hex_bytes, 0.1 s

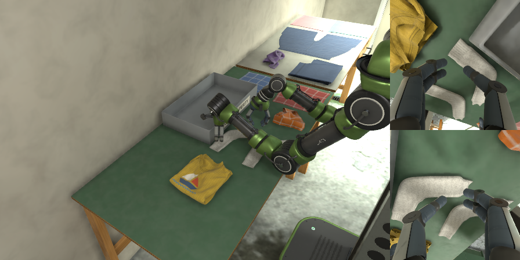R 275 925 1202, 0 100 0, 100 0 -3, 31, tips 0 -24 145, 12 24 146, -12 23 146. L 77 915 1098, 0 100 0, 11 0 99, 31, tips 0 24 146, 12 -23 147, -12 -24 147. Base. Camera 1004, -3 62 78, 100 4 0

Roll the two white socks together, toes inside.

7FF80486280C801809C2580080080080080080080080080080580D870800800800C25800800800800800800800800800800800800
